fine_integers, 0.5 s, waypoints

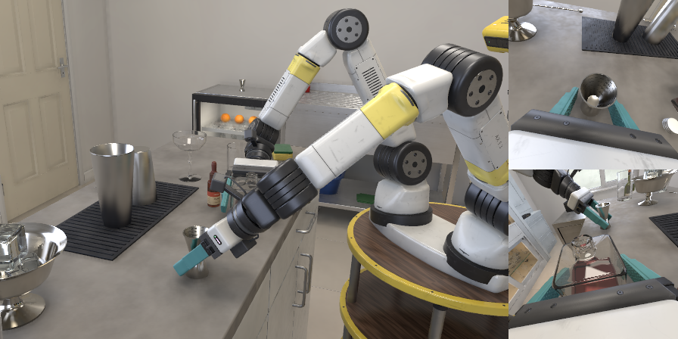R 565 -147 39, 51 74 -44, 82 -57 0, 110. L 759 2 29, 38 -60 -71, -85 -53 0, 64. Camera 1027 724 476, -45 -83 -33, -88 46 4
56459,-14747,3926,-20501,-10781,-12741,11000,75905,208,2866,22814,-12593,9422,6400

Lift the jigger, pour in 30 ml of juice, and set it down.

56466,-14752,3907,-20498,-10755,-12827,7767,75872,253,2877,22746,-12519,9473,699
